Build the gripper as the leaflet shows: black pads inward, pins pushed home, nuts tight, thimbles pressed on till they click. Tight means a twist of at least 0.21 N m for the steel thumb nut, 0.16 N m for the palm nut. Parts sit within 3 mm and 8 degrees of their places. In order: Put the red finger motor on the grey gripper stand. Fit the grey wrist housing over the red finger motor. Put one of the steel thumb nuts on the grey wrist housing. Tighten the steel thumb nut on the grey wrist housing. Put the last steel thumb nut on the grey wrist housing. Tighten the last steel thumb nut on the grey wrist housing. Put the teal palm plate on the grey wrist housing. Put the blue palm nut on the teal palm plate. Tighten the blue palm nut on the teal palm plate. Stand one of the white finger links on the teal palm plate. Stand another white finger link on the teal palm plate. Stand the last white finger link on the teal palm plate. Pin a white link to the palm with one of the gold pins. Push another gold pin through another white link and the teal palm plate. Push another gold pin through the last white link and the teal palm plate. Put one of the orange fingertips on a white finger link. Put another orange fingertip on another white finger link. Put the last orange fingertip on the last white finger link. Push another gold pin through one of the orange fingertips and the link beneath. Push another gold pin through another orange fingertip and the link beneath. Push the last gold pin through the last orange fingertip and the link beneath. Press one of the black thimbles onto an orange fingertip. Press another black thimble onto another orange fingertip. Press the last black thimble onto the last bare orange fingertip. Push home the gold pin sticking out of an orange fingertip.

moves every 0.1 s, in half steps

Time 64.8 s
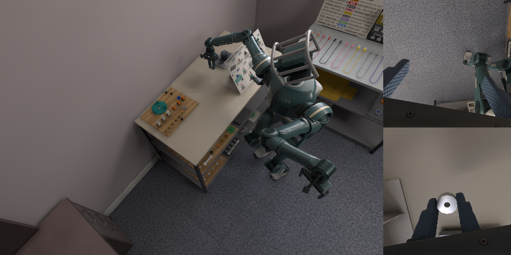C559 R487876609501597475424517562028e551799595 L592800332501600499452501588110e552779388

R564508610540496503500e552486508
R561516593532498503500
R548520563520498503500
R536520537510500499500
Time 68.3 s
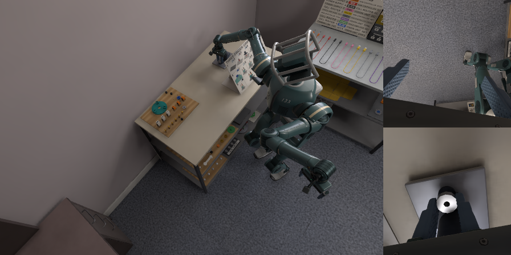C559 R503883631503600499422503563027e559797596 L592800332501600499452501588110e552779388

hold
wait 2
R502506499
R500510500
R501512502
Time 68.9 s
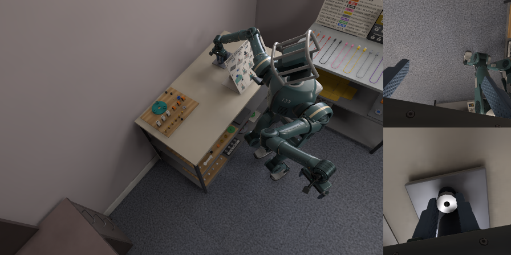C559 R503884631503600498422503563027e559798596 L592800332501600499452501588110e552779388

R502508501
R501500502500500500500
hold
hold
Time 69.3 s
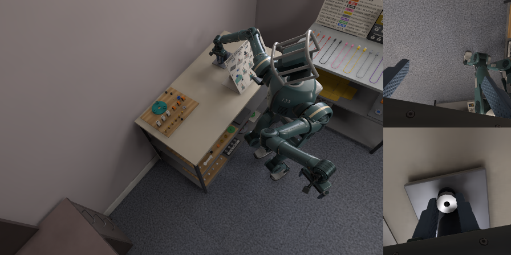C559 R503884631503600498422504563027e559798596 L592800332501600499452501588110e552779388

hold
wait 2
R501498502502500499500
R502496501
R502494501504500499500
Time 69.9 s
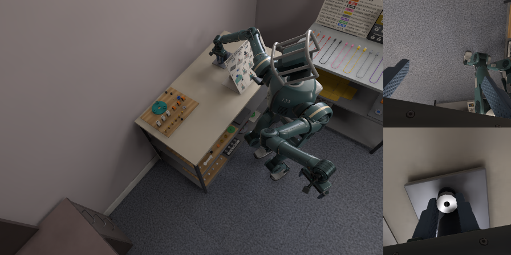C559 R503884631503600499422503563027e559797596 L592800332501600499452501588110e552779388

hold
R502496501
hold
hold
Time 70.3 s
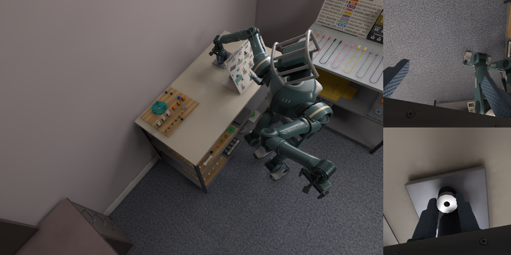C559 R503883631503600500422503563027e559797596 L592800332501600499452501588110e552779388

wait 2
R502502501
R501506502
R501510502
R502508501
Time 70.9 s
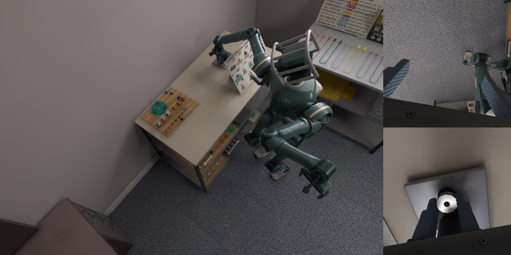C559 R503884631503600500422503563027e559797596 L592800332501600499452501588110e552779388

R502506501
hold
hold
R502504501
R503502503499500496500
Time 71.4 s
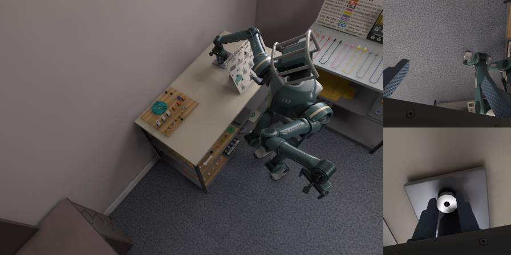C559 R503884631503600500422503563027e559797596 L592800332501600499452501588110e552779388

R503500503
R503498503499500496500
hold
hold
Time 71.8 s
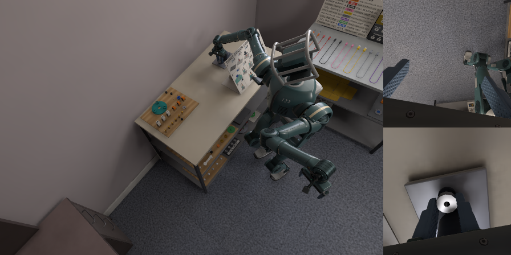C559 R503884631505600498422505563027e558797596 L592800332501600499452501588110e552779388

hold
hold
hold
R505498503
R506496505
R506496505
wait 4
R505500503
R505504503
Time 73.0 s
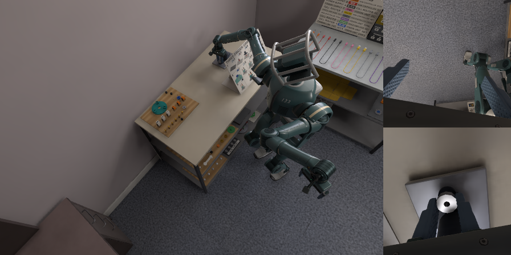C559 R503884631505600498422505563027e558797596 L592800332501600499452501588110e552779388

R505506503
R502498501
hold
hold
